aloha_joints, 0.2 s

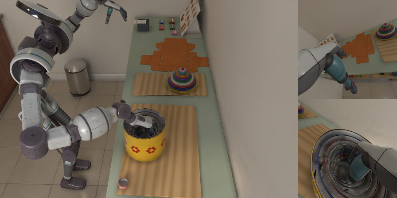R joints 88 73 -76 116 55 -55 49, 679 -350 115, 1 6 -100, 100 6 1, 32, tips 21 22 153, 22 94 154, 9 55 92. L joints 1 65 64 135 71 -109 37, 404 555 370, 0 0 -100, -92 -38 0, 119, tips 21 14 152, 30 -130 154, 6 -130 154. Torso joints 492. Base. Camera 796 -1473 1373, -6 75 -66, 100 6 -2
[0.018, 1.139, 1.116, 2.349, 1.241, -1.897, 0.642, 1.00, 0.021, 0.014, 0.152, 0.030, -0.130, 0.154, 0.006, -0.130, 0.154, 1.533, 1.282, -1.326, 2.027, 0.966, -0.967, 0.852, 0.27, 0.021, 0.022, 0.153, 0.022, 0.094, 0.154, 0.009, 0.055, 0.092, 0.492, 0.000, 0.000, 0.000]

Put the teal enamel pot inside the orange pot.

[0.018, 1.138, 1.117, 2.349, 1.241, -1.898, 0.642, 1.00, 0.021, 0.014, 0.152, 0.030, -0.130, 0.154, 0.006, -0.130, 0.154, 1.547, 1.287, -1.313, 2.036, 0.989, -0.988, 0.842, 0.28, 0.021, 0.021, 0.153, 0.022, 0.094, 0.154, 0.009, 0.055, 0.093, 0.492, 0.000, 0.000, 0.000]
